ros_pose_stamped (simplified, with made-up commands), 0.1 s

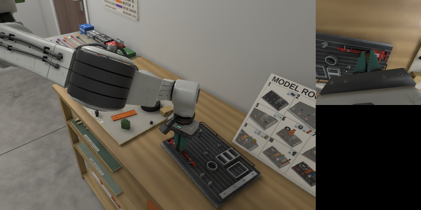R 712 -318 54, 0 -1 -100, -19 98 -1, 13. Base. Camera 270 -661 649, 55 58 -60, 74 -67 3
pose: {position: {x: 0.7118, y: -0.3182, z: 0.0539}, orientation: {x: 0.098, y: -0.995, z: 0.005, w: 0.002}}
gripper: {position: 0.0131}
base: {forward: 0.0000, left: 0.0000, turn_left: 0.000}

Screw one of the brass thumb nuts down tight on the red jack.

pose: {position: {x: 0.7122, y: -0.3176, z: 0.0537}, orientation: {x: -0.163, y: -0.987, z: 0.002, w: 0.001}}
gripper: {position: 0.0001}
base: {forward: 0.0000, left: -0.0001, turn_left: 0.000}
